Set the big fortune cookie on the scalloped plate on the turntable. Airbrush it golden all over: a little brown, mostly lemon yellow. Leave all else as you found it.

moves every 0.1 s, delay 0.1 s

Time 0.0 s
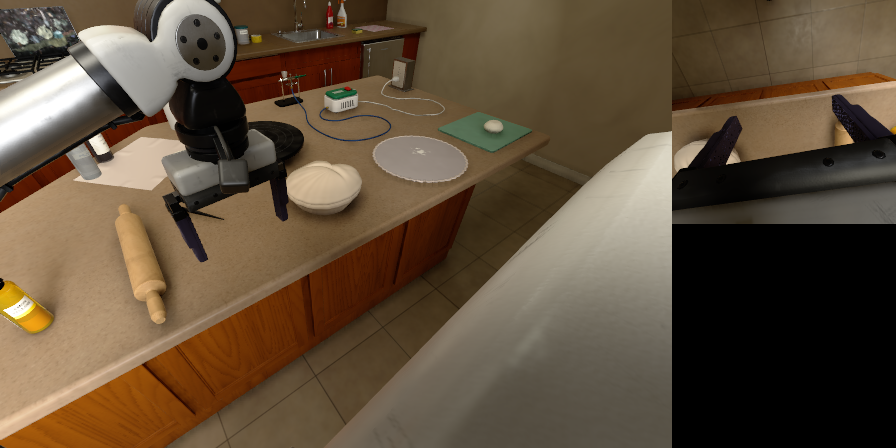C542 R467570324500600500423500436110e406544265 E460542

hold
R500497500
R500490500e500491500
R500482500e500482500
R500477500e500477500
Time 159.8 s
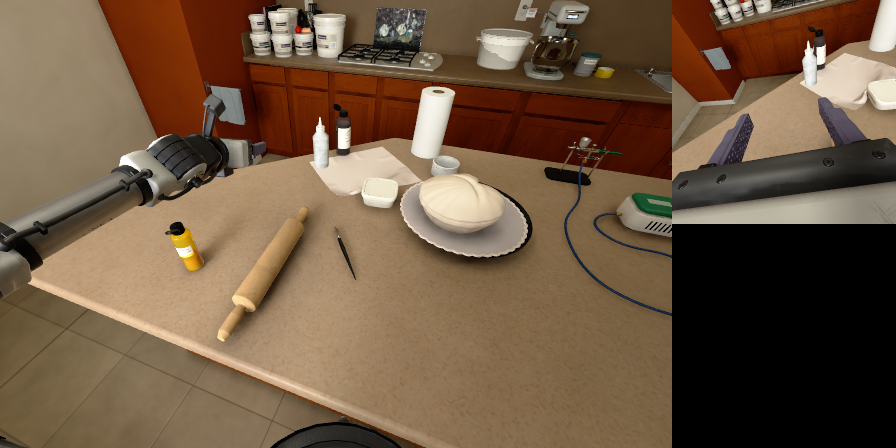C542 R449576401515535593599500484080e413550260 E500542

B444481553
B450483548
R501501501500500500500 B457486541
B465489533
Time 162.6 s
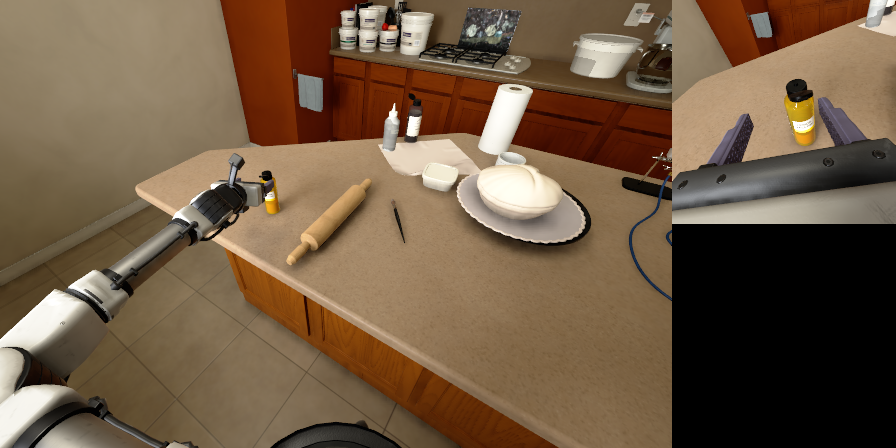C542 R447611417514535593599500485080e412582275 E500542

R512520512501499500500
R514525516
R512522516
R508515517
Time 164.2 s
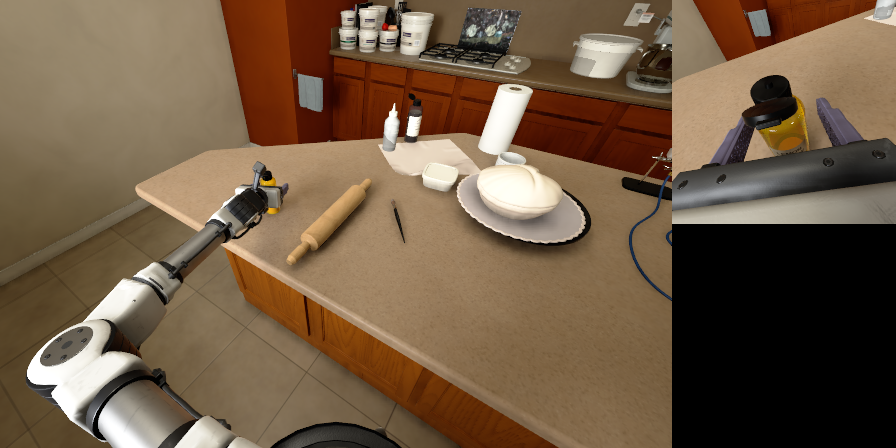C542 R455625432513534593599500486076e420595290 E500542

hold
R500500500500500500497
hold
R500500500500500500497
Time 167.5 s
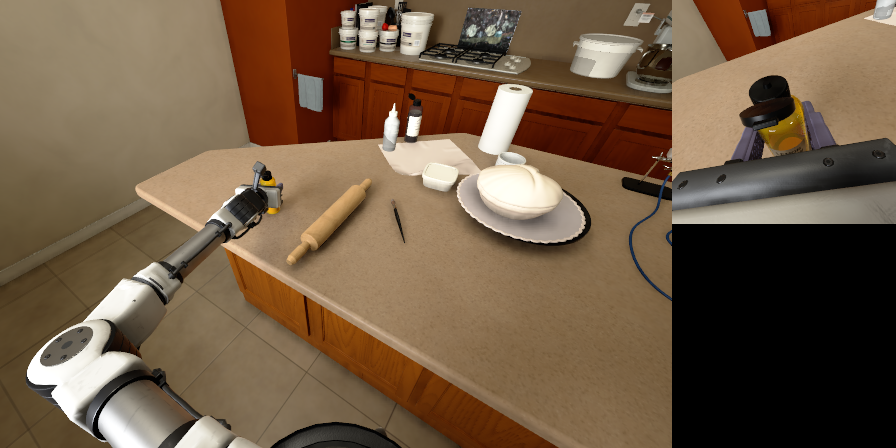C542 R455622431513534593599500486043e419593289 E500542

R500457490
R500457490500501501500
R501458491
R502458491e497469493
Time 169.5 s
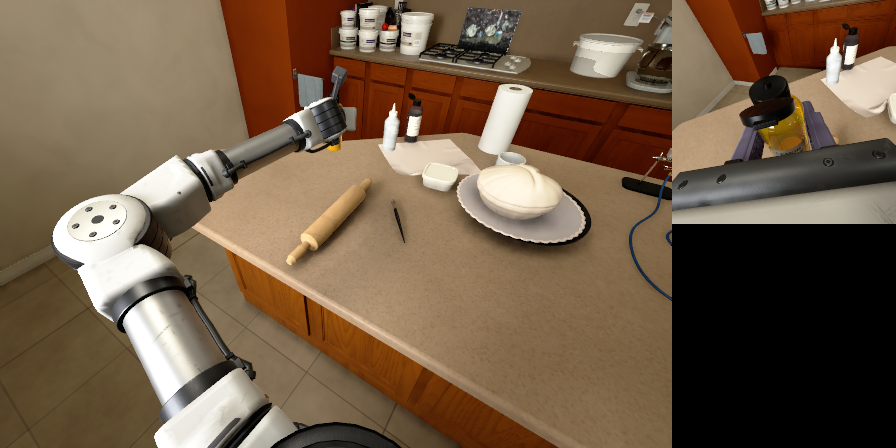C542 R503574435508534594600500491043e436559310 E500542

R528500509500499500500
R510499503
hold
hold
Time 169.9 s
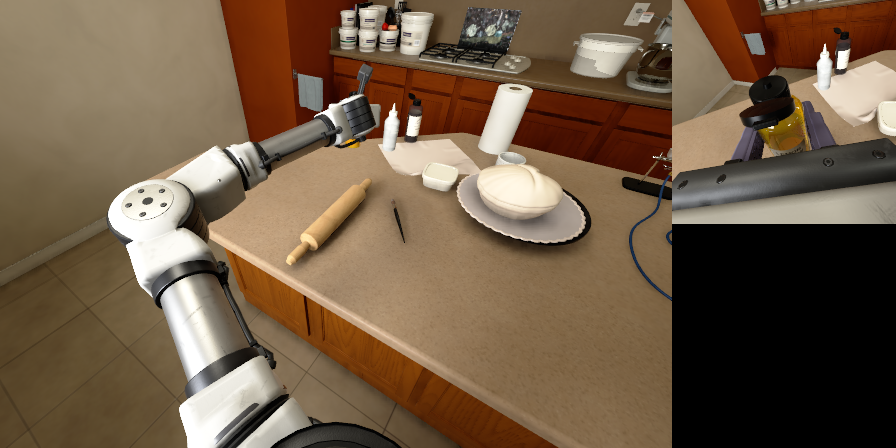C542 R513574438507534594600500493043e445560318 E500542

hold
B501498498
B503495496
B505490493
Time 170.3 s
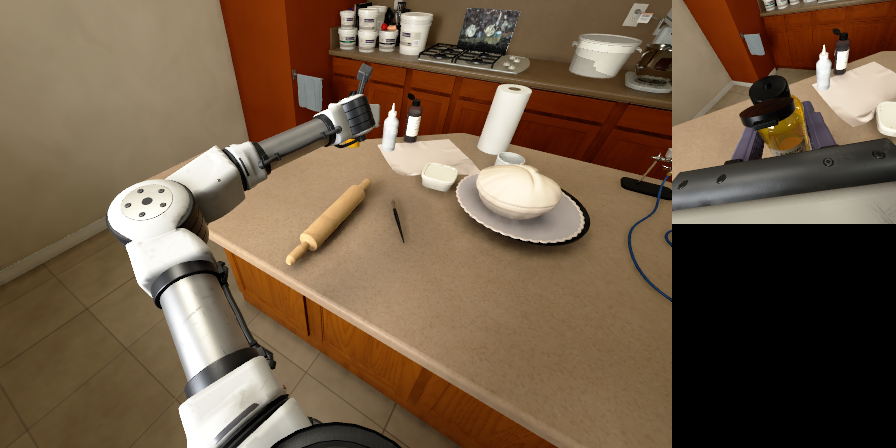C542 R513573438507534594600500492043e445560318 E500542

B507486490
B509482487
B510478485
B511475483
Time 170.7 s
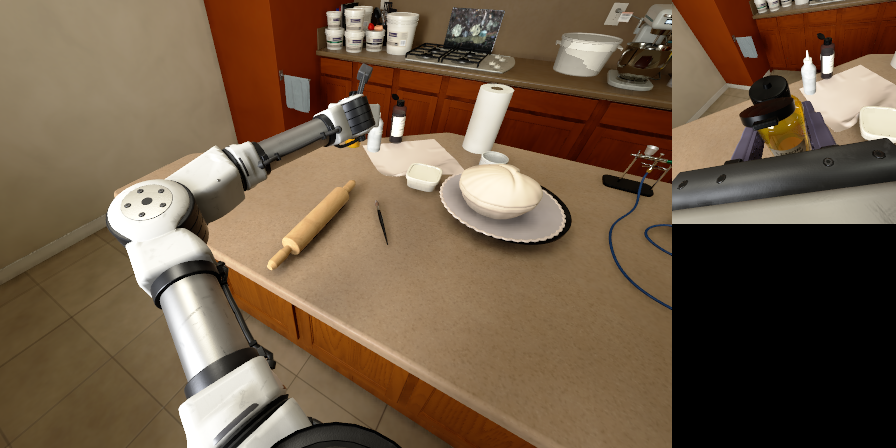C542 R513574438507534594600500492043e445560318 E500542

B513472480
R500500500 B515468478
B516465476
B517463474
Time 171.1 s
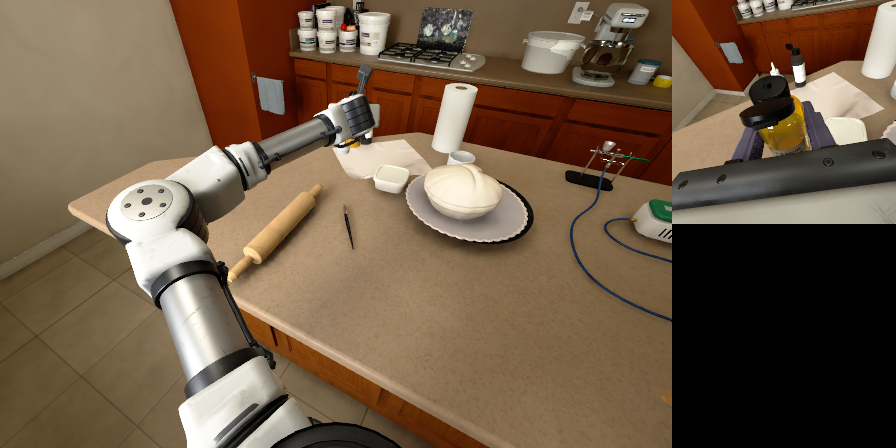C542 R513574438507534594600500492043e442560316 E500542

B518461472
B519459471
B519457470
B520456469
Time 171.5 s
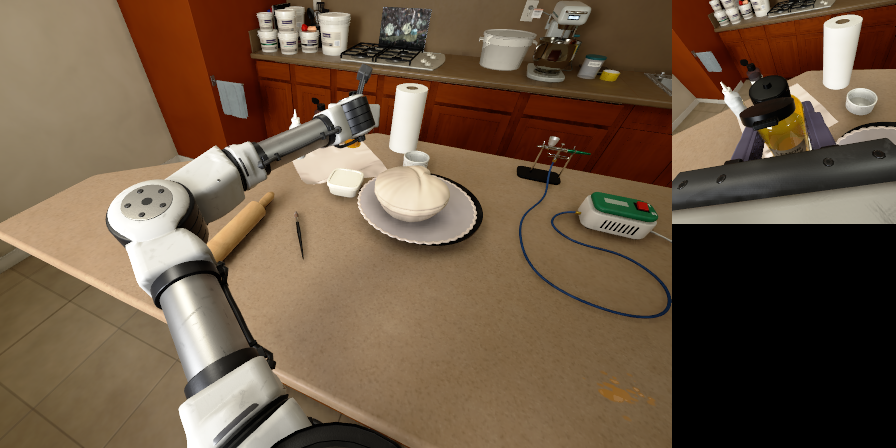C542 R513574438507534594600500492043e445560318 E500542

B520455468
B520454468
B520454468
B521455468
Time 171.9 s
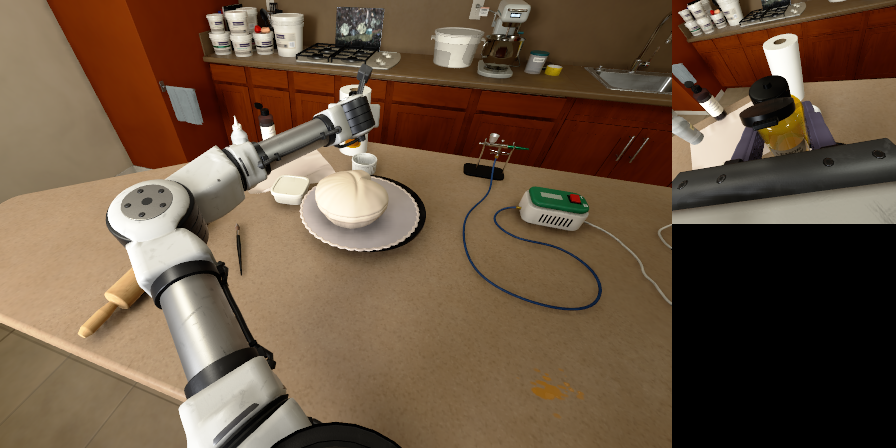C542 R513574438507534594600500493043e445560318 E500542

B520456469
B520457470
B519458471
B518460471
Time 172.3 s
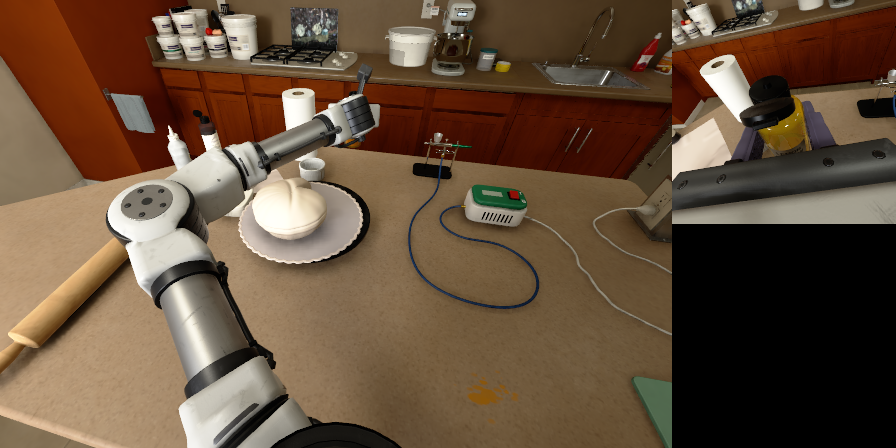C542 R513574438507534594600500493043e441560316 E500542

B517462473
B516464475
B515467477
B514470479
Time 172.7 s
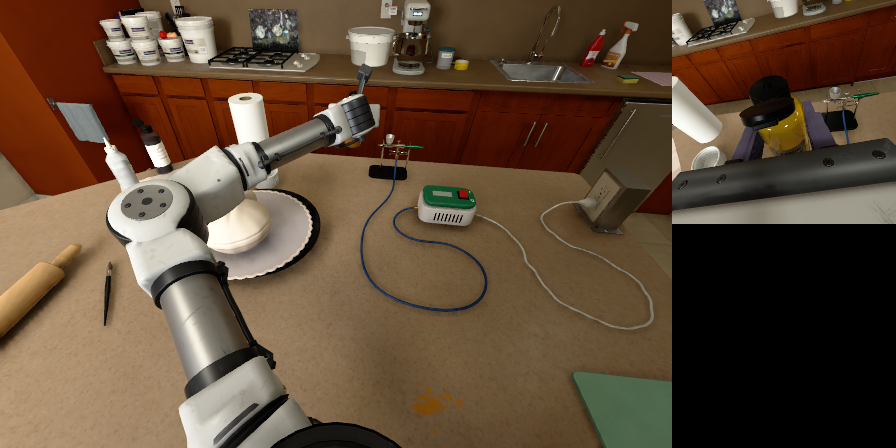C542 R513574438507534594600501493043e445560318 E500542

B513474481
B511477484
B509481486
B507484489
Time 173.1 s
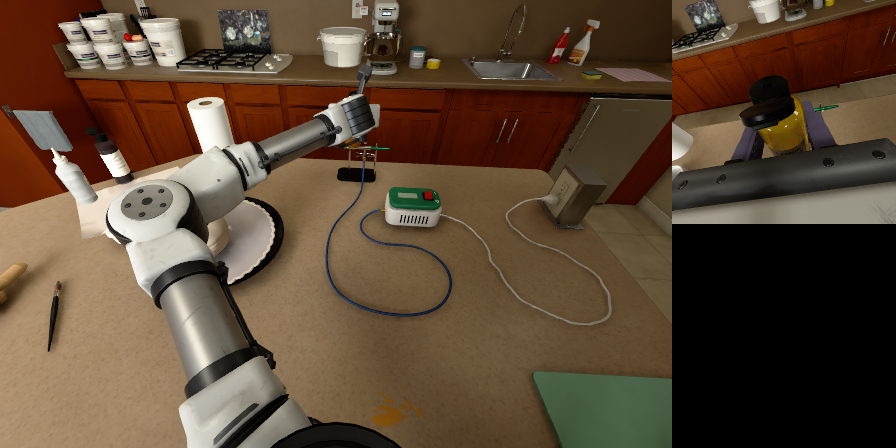C542 R513574438507534594600500493043e443560317 E500542

B506488492
B504492495
hold
hold
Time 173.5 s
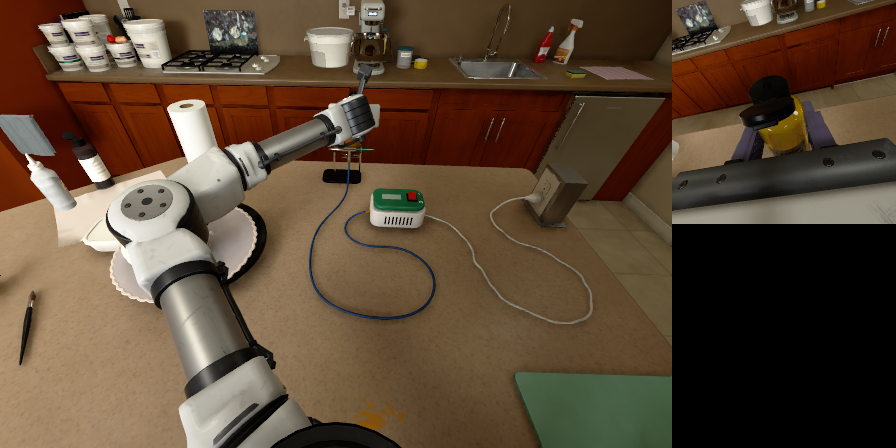C542 R513574438507534594600501493043e445560318 E500542

hold
hold
hold
hold
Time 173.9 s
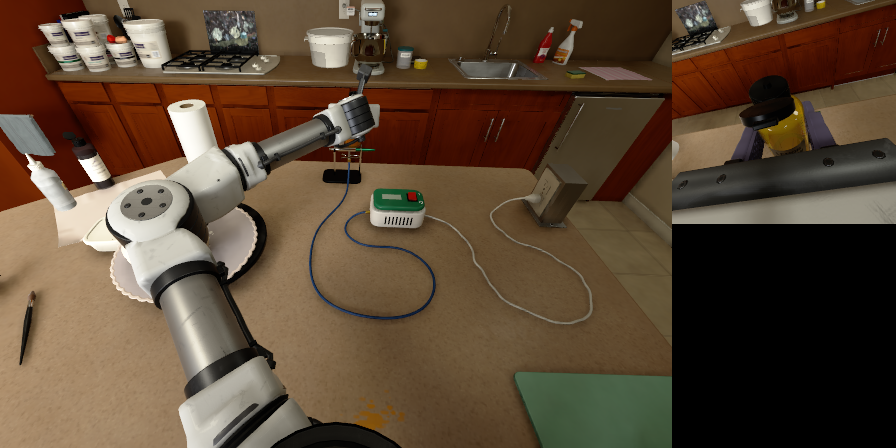C542 R513574438507534594600500492043e445560318 E500542

hold
R503506506499499493500
R505512513498497485500
R506515517497496482500
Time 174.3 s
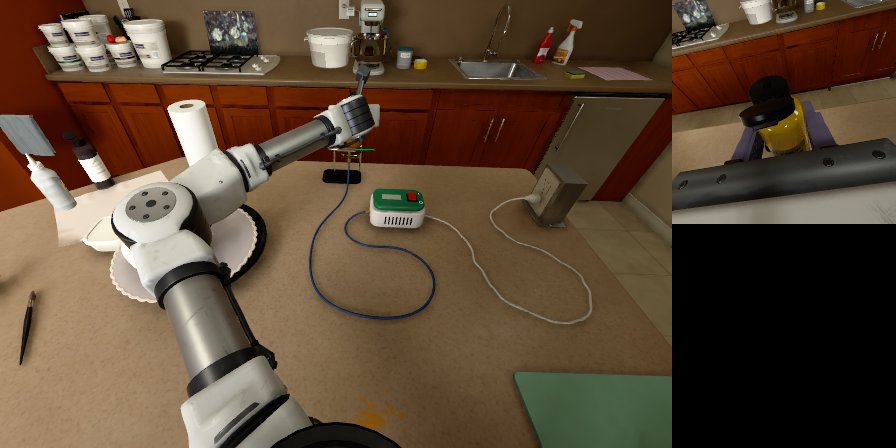C542 R514576441509535593599490495043e446564320 E500542

R507514516497497482500
R507513515497497482500
R506514515497497482500
R506514516498497482500
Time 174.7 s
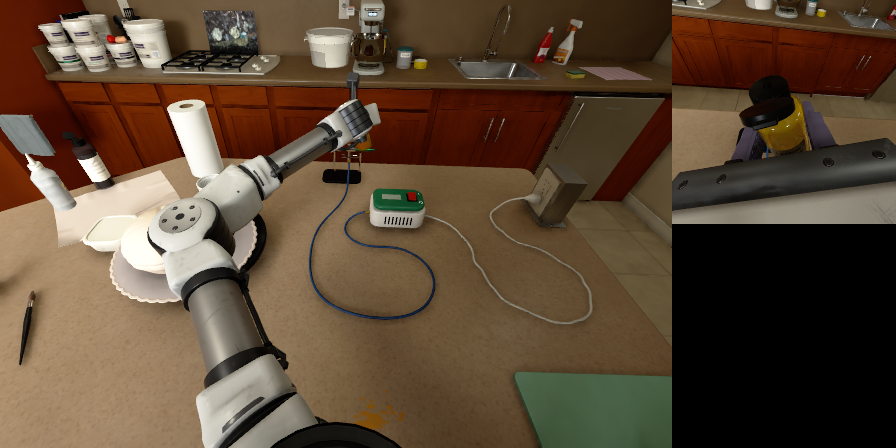C542 R517582448514537592593464500043e451573324 E500542

R506513516498496482500
R507513516497496482500
R507513516497497482500
R506513515498497482500
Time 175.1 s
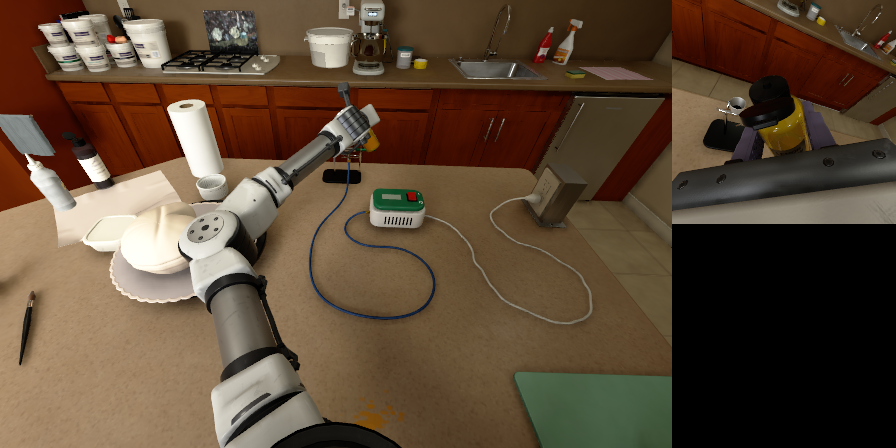C542 R520588455519537591580441507043e456581328 E500542

R506513515498497482500
R506513516498497482500
R506513516497496482500
R506513516497496482500
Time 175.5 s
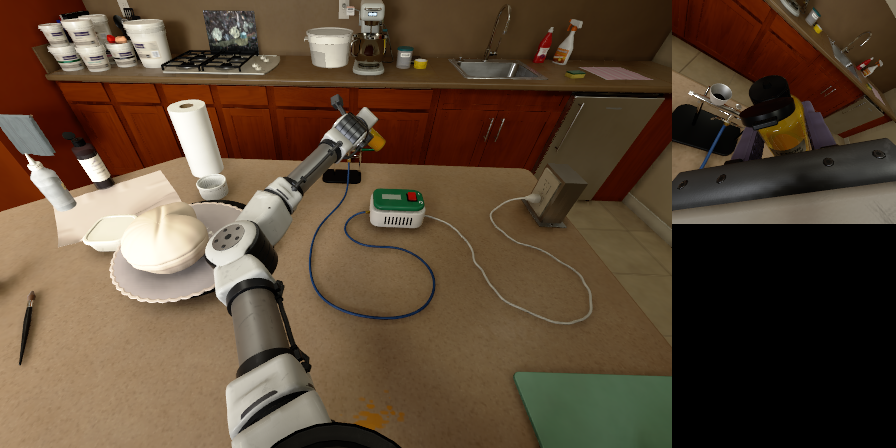C542 R522594460524535591564424513043e461587329 E500542

R506512514497497483500
R504507509499498489500
hold
hold
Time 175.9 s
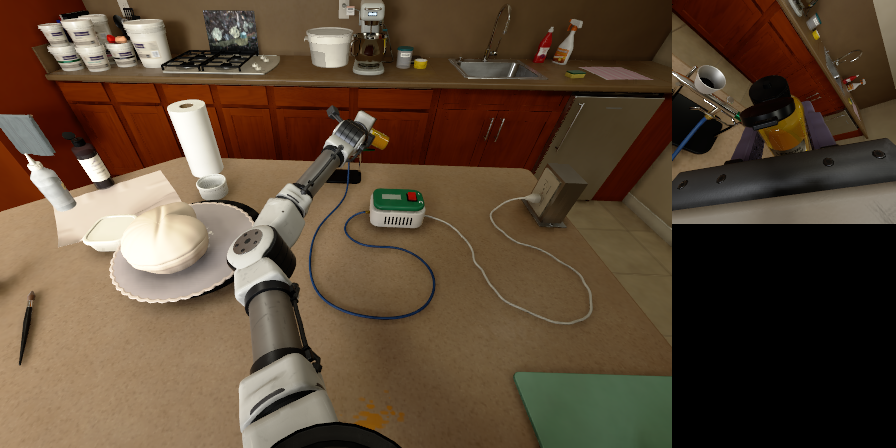C542 R525598465527533590547413518043e468591332 E500542

hold
hold
R500500500
hold
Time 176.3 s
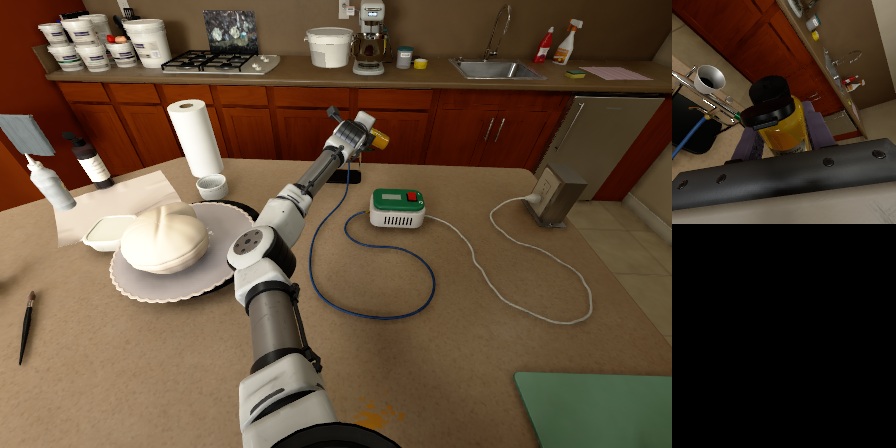C542 R525598465527533590547414518043e468591332 E500542

hold
hold
R501502504499500493500
R503504509499500486500
